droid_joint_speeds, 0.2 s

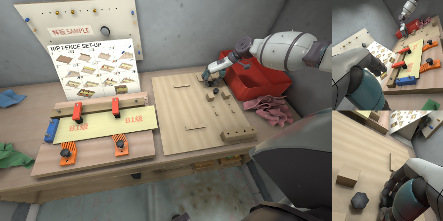R joints 71 79 -77 81 126 -51 -75, 603 -584 43, 1 0 -100, 56 83 1, 24, tips 22 36 153, 34 80 154, 9 81 154. L joints 84 77 -74 79 144 -74 -87, 636 511 241, 9 -33 -94, -22 91 -35, 119, tips 21 14 152, 30 -130 154, 6 -130 154. Torso joints 529. Base. Head -27 54. Camera 143 -34 655, 53 -27 -81, -46 -89 0

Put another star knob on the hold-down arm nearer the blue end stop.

[0.10, 0.10, 0.09, 0.15, -0.12, -0.12, 0.21, 0.93, 0.000, 0.000, 0.000, 0.000, 0.000, 0.000, 0.000, 0.000, 0.000, 0.00, 0.00, 0.00, 0.00, 0.00, 0.00, -0.01, 0.00, 0.000, 0.000, 0.000, 0.000, 0.000, 0.000, 0.000, 0.000, 0.000, 0.000, 0.000, 0.000, 0.00, 0.00, 0.00]
